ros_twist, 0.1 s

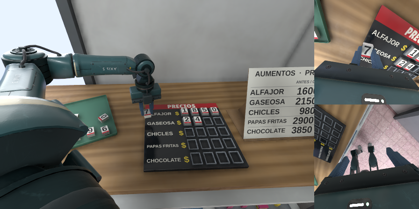R 396 -129 273, 0 0 -100, 0 -100 0, 110. L 424 389 76, 1 0 -100, 82 -57 1, 27. Base. Head 40 40. Camera 94 55 508, 59 49 -64, 64 -77 0

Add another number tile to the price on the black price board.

right_twist: {linear: {x: 0.000, y: 0.000, z: 0.000}, angular: {x: 0.00, y: 0.00, z: 0.00}}
right_gripper: {position: 0.110}
left_twist: {linear: {x: 0.178, y: -0.217, z: 0.009}, angular: {x: -0.04, y: 0.06, z: -0.24}}
left_gripper: {position: 0.000}
cmd_vel: {linear: {x: 0.000, y: 0.000}, angular: {z: 0.00}}
head: {pan: 0.00, tilt: 0.00}
